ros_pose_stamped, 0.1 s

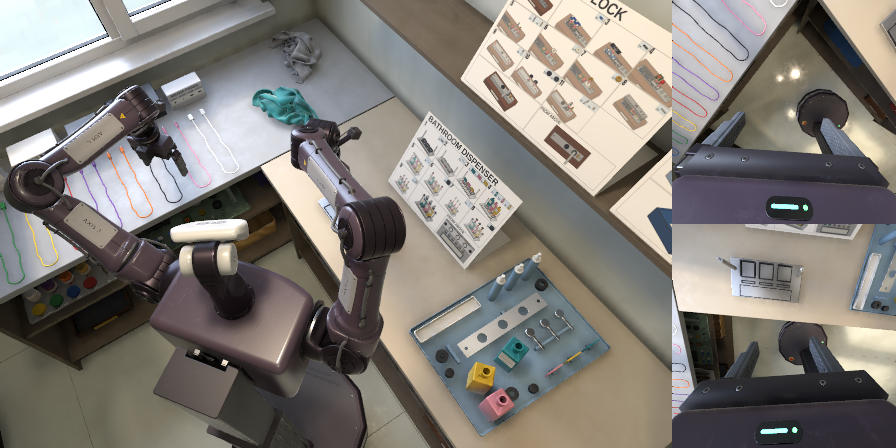R 450 -42 1191, 6 -4 -100, -45 -89 1, 73. L 398 444 1153, 0 0 -100, 0 -100 0, 110. Base. Camera -190 -356 2190, 46 23 -86, 35 -93 -6
right_pose: {position: {x: 0.4502, y: -0.0417, z: 1.1912}, orientation: {x: 0.972, y: -0.233, z: 0.034, w: 0.014}}
right_gripper: {position: 0.0728}
left_pose: {position: {x: 0.3978, y: 0.4437, z: 1.1525}, orientation: {x: 1.000, y: 0.000, z: -0.001, w: 0.001}}
left_gripper: {position: 0.1100}
base: {forward: 0.0000, left: 0.0000, turn_left: 0.000}

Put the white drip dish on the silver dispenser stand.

right_pose: {position: {x: 0.4575, y: -0.0846, z: 1.1659}, orientation: {x: 0.904, y: -0.422, z: 0.065, w: 0.015}}
right_gripper: {position: 0.0534}
left_pose: {position: {x: 0.3982, y: 0.4439, z: 1.1522}, orientation: {x: 1.000, y: 0.000, z: -0.001, w: 0.001}}
